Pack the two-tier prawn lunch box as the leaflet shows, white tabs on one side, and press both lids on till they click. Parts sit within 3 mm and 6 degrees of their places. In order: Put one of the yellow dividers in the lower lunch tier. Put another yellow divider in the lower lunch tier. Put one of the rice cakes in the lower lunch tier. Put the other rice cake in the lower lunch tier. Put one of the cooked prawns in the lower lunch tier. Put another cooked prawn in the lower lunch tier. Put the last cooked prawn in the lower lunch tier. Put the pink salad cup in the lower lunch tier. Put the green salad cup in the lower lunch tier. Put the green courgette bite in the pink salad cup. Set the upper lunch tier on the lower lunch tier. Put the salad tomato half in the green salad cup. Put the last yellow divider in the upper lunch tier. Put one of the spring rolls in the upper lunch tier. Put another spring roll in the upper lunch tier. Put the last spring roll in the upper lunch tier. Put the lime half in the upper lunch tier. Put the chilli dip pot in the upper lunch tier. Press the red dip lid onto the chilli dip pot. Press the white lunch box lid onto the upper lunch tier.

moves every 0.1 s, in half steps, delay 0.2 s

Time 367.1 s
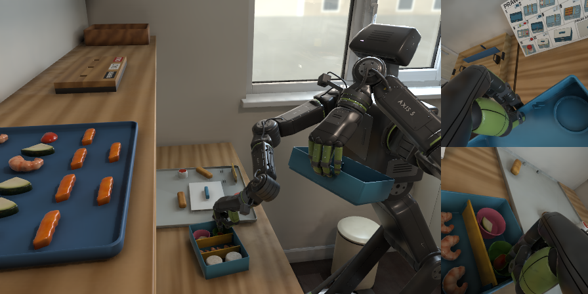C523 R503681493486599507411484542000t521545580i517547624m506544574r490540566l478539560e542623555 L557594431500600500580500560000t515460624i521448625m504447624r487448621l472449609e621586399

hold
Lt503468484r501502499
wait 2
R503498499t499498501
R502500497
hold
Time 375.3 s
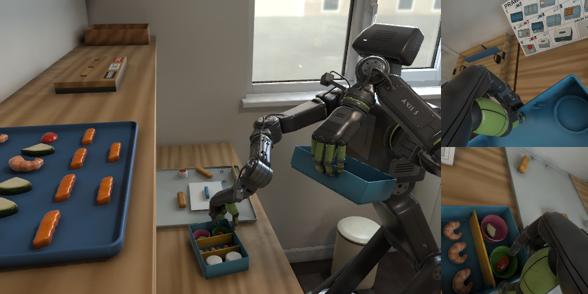C523 R503674490498600499409499542029t510508623i516560623m507545562r490543556l478542551e542620555 L558594432499600500580500560000t516460624i521448625m505447625r487448621l472449609e621586399

R493504501500500500500i500502500m500500501r500500501l500500501 L490500501
Rt504510500i499507501m500498504r500499502l501498503
Rt504503501i499513502m500497507r500498506l501497505
Ri499512502m500498508r500498509l500498504
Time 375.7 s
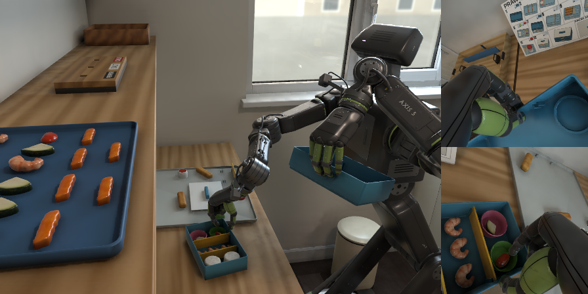C523 R502674489502600498409503542022t511516623i516561623m507545563r490543556l478542551e542620555 L556595432500600500580500560000t516460624i521448625m505447625r487448621l472449609e621586399

Rt505504501m500500506l500499503
Rt505504501m500501505
R502490508504502505500t506505501l501500502
R505464512509502509500
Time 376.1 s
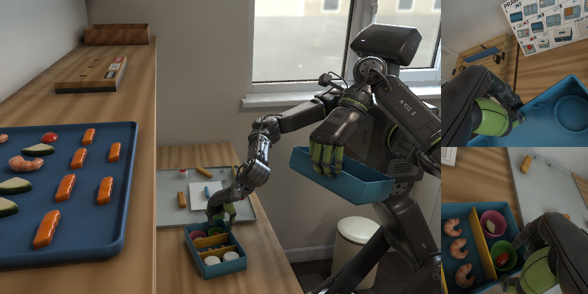C523 R502674489500600498409501542027t512517624i515574625m507543572r490540565l478539556e542620555 L557594432500600500580500560000t516460624i521448625m505447625r487448621l472449609e621586399

R506458510507508508500t505505500l500500502
R506474506503518504500t500500499l500500502
R505490503501526503500t498498499e511488467
R502496501501528503500e513480461
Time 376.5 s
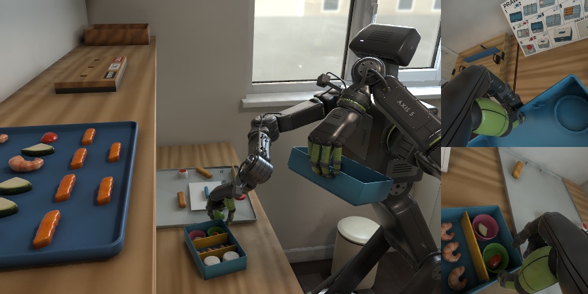C523 R502669491496600502411496545023t517521625i515574625m507543574r490540566l479539558e541618555 L556595431500600500580500560000t516460624i521448625m505447625r487448621l472449609e621586399

R499498502499528502500
R499498502500528500500
R501498503500520500500
hold
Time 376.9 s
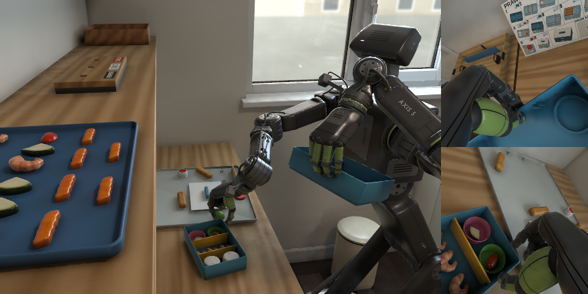C523 R502668491496600503423494564025t516519624i515574625m507543574r490540566l479539559e544615546 L557594431500600500580500560000t516460624i521448625m505447625r487448621l472449609e621586399

hold
hold
hold
R499498502
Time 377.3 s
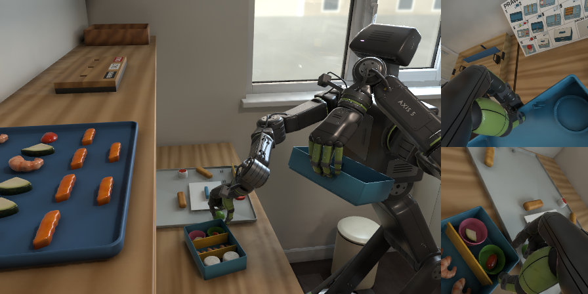C523 R502668490496600504427494568025t516519624i515574625m507543574r490540566l479539559e545615545 L557594431500600500580500560000t516460624i521448625m505447625r487448621l472449609e621586399

R497496501
R499496502
hold
hold
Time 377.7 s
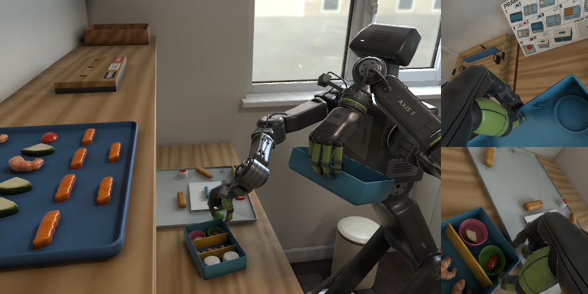C523 R502668490496600504427494568025t516519624i515574625m507543574r490540566l479539559e545615545 L557594431500600500580500560000t516460624i521448625m505447625r487448621l472449609e621586399

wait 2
R499498502
hold
Lt504468484r501503499
hold
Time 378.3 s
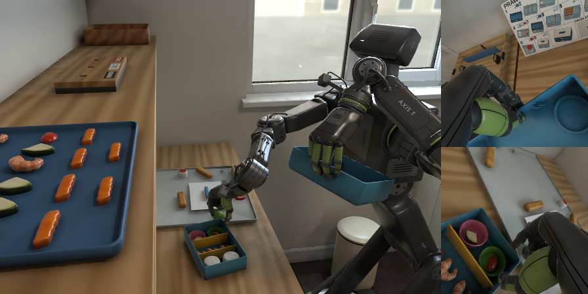C523 R501668490496600504427494568025t516519624i515574625m507543574r490540566l479539559e545615545 L557594431500600500580500560000t516460624i521448625m505447625r488448621l472449609e621586399

hold
R501496503
Rt500505500i500494500
Rt499512500i500488500
Ri500488500
Rt500509500i500494500
Rt500503500i500497500
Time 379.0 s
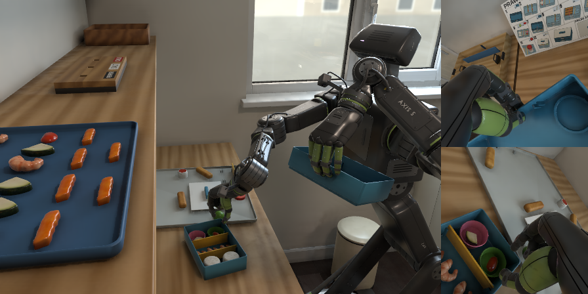C523 R501667490496600504427494568011t515528624i515564626m507543574r490540566l479539559e545615544 L557594431500600500580500560000t516460624i521448625m505447625r488448621l472449609e621586399

Rt500502500
Ri501495499
Ri500499500
hold
hold
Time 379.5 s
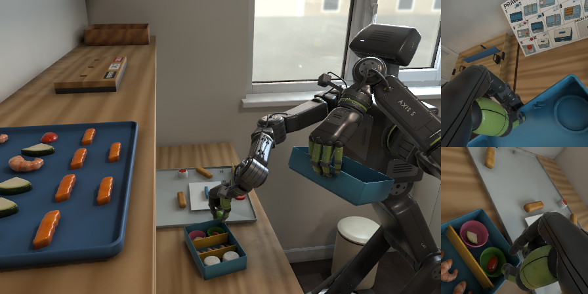C523 R501668490496600504427494568005t515532624i516560625m507543574r490540566l479539559e545615544 L557594431500600500580500560000t516460624i521448625m505447625r488448621l472449609e621586399

R503478502
R503458502
R503450502e496464495
R503456502e497458498
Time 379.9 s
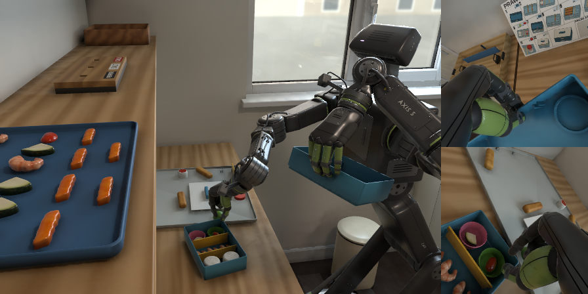C523 R501663490496600504427494568005t515532624i515561626m507543574r490540566l479539559e545613545 L557594431500600500580500560000t516460624i521448625m505447625r488448621l472449609e621586399

R503472504e498470499
Re501488498
R501496503
R501496503
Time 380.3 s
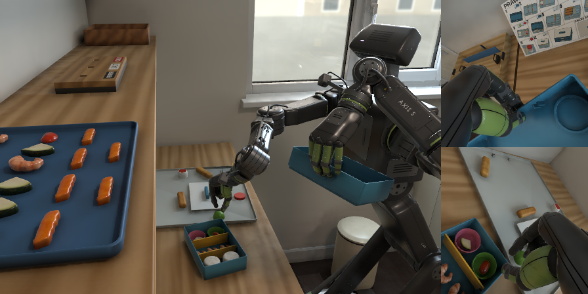C523 R502658490496600504427494568005t515532624i515561626m507543574r490540566l479539559e544607545 L557595431500600500580500560000t516460624i521448625m505447625r488448621l472449609e621586399

Ri500501500
Rt514505500i500510501m499502504r500500501
Rt537522492i500539498m498511532r500500517l501498505 Li498520490r500504498
Rt548539477i503563486m496554551r496526548l497507528
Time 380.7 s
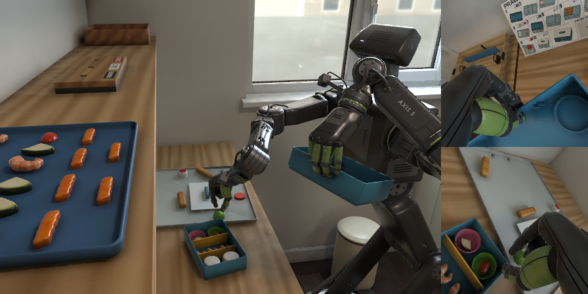C523 R501657490496600504427494568006t518533624i515563626m506544575r490540566l479539559e544606545 L557594431500600500580500560000t516460624i521448625m505447625r488448621l472449609e621586399

Rt535551462i510566474m497598528r491578546l487542544
Rt504553457i510543474m500596493r493598515l477575525
Rt492534471i508519484r497576484l482572498
Rt494514487i503503497m502511492r501524488l496543482
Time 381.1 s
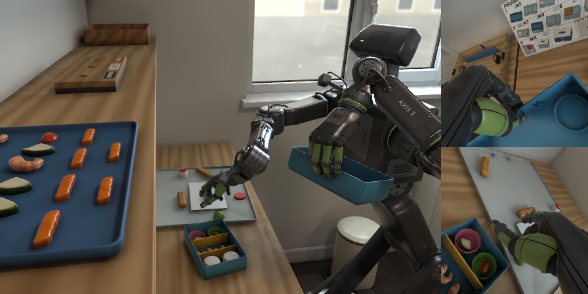C523 R501657490496600504427494568035t569587588i523637604m503634618r482610619l463577606e544606545 L557594431500600500580500560000t516460624i521448625m505447624r488449621l472449609e621586399

Rt501498501i498492507m500492507r501503497l501511492
Rt498485510i491463523m499451521r501476513l502497503
Rt487472514i491430525m500411499r503433510l506463515
Rt474461508i496422513m502412466r506409476l515429497
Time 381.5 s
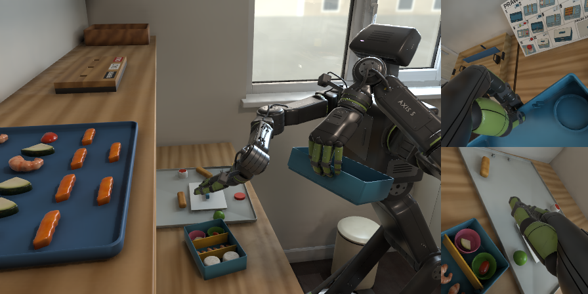C523 R501657490496600504427494568019t561597580i522628612m504633618r483632609l460617591e544606545 L557594431500600500580500560000t516460624i521448625m505447624r488449621l472449609e621586399

Rt468459496i499450501m503447450r506431452l516431468
Rt476472492i500479497r503472454l504460458
Rt487486494i499495499l505490475
Rt494494498i500496499m500500496r500500492l504500494
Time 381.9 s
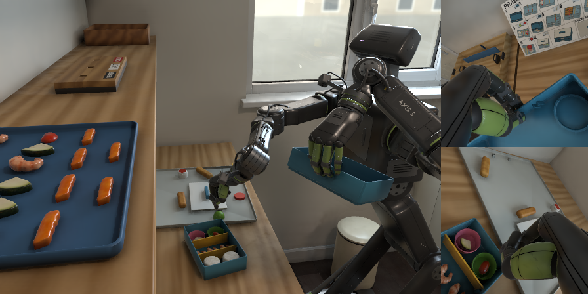C523 R501657490496600504427494568000t528551584i517554626m506544578r490540574l474539570e544606545 L557594431500600500580500560000t516460624i521448625m505447624r488449621l472449609e621586399

Rt497496499i501495499l502501496
Rt498497499i501496499m500500499l501501496
hold
hold
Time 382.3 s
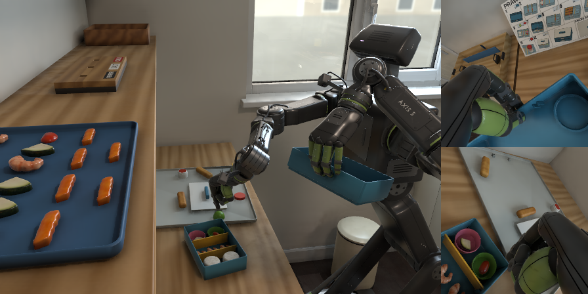C523 R501657490496600504427494568000t521545581i517549625m506544574r490540566l478539560e544606545 L557594431500600500580500560000t516460624i521448625m505447624r488449621l472449609e621586399

R502500505499492497500i500499500
R501504507498482492500
R501506507499474490500
R501508507500470488500
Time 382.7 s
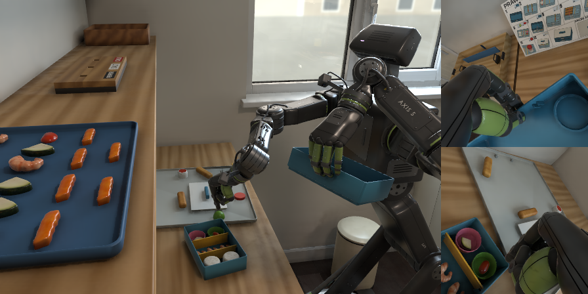C523 R501658490498600503423497563000t521544580i517548625m506544574r490540566l478539560e543607547 L557595431500600500580500560000t516460624i521448625m505447624r488449621l472449609e621586399

R499508506500468488500
R499508506500468488500
R501508507502468488500
R501508507502468488500
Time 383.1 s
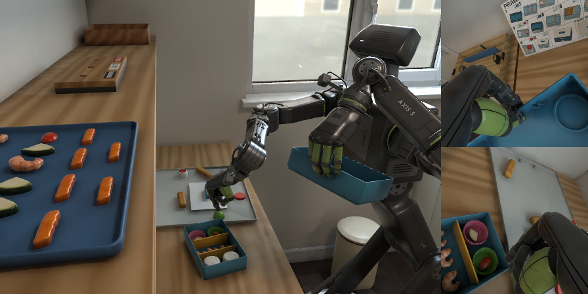C523 R501660491506600504410504543000t521544580i517548625m506544574r490540566l478539560e540607554 L557594432500600500580500560000t516460624i521448625m505447624r488449621l472449609e621586399

R499508506502468488500
R499508506504470489500
R499508506503470490500
R499508506503468490500
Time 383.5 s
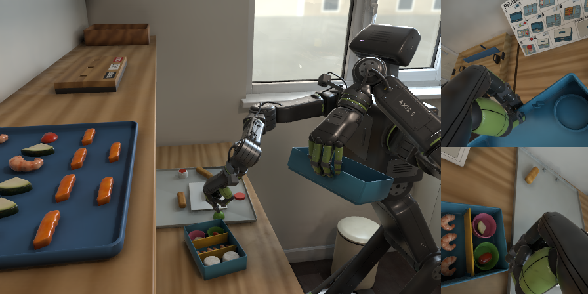C523 R501662492513599508403511523000t521544580i517548625m506544574r490540566l478539560e538608557 L557594431500600500580500560000t516460624i521448625m505447624r488449621l472449609e621586399

R501508507506468490500
R502508505508468491500
R500512504508468491500
R500520504507470492500e500502496
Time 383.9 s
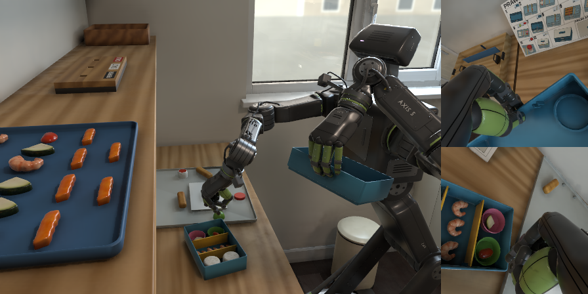C523 R501665493518597516402518500000t521544580i517548625m506544574r490540566l478539560e538609560 L557594432500600500580500560000t516460624i521448625m505447624r488449621l472449609e621586399

R502536505504480493500
R503548504502490497500
R503536504
hold
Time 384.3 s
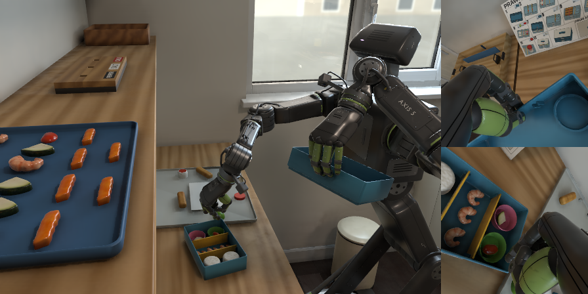C523 R501671494520595524405524483000t521544580i517548625m506544574r490540566l478539560e538610561 L557594431500600500580500560000t516460624i521448625m505447624r488449621l472449609e622586399

hold
hold
R501506503
R501518503
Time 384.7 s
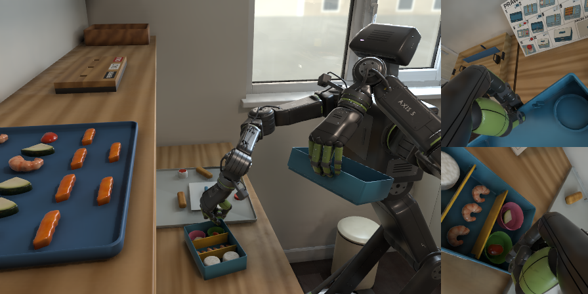C523 R501674494520595524405524482000t521544580i517548625m506544574r490540566l478539560e538613560 L557594431500600500580500560000t516460624i521448625m505447624r488449621l472449609e622586399

R502522501
R502520501
R503516502
R503512502
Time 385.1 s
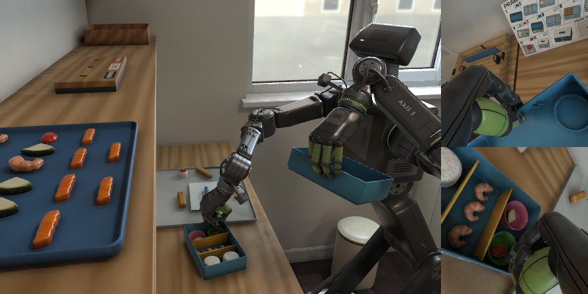C523 R500678494520595524405524482000t521544580i517548625m506544574r490540566l478539560e539614560 L557594431500600500580500560000t516460624i521448625m505447624r488449621l472449609e622586399

R502508501
R501504503
hold
hold
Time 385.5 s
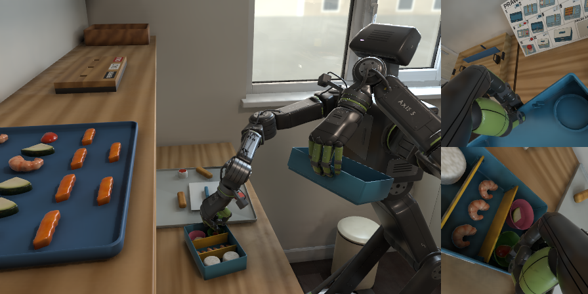C523 R501681494520595524405524482000t521544580i517548625m506544574r490540566l478539560e539616559 L557594431500600500580500560000t516460624i521448625m505447624r488449621l472449609e622586399

hold
R500498500
R499498497
hold
hold
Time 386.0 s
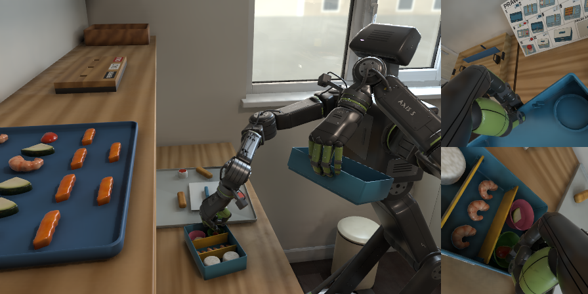C523 R500681493520595524405524483000t521544580i517548625m506544574r490540566l478539560e540617559 L557594432500600500580500560000t516460624i521448625m505447624r488449621l472449609e622586399

hold
R502498501
R501498498
R502498497
hold
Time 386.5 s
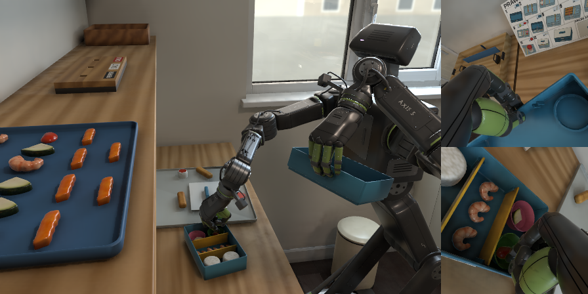C523 R500682493520595524405524483000t521544580i517548625m506544574r490540566l478539560e540617558 L557594431500600500580500560000t516460624i521448625m505447624r488449621l472449609e622586399

hold
hold
R502490505
R503482506
